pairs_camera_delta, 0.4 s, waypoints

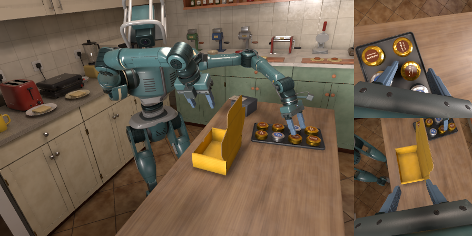R 88 -49 799, 38 60 71, 86 5 -50, 60. L 547 49 1048, 33 94 10, -79 33 -51, 70. Base. Camera 1512, -10 -89 -45

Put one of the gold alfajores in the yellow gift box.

R: position x=+0 y=+0 z=+0 | L: position x=+0 y=+37 z=+25 rotation rx=+0.1 ry=-0.3 rz=-0.1 grip=-7 | base forward=+0 left=+0 turn_left=+0.0
